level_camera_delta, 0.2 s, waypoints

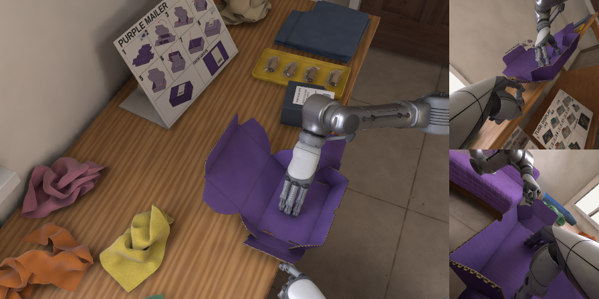R 194 1036 705, -3 100 -3, -44 -3 -90, 104, tips 9 -12 132, 25 113 135, 6 113 135, -11 113 132. L 147 1035 427, -21 93 31, 50 38 -78, 0, tips 27 -85 102, 31 -118 131, 5 -43 71, -11 -41 63. Base. Camera 1832, -1 77 64, 100 1 0

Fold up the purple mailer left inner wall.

R501515500500500498489t501506501m499502502r500500500 L496473512494514496500t500500501i500499500m500500499r500500500 B500500500
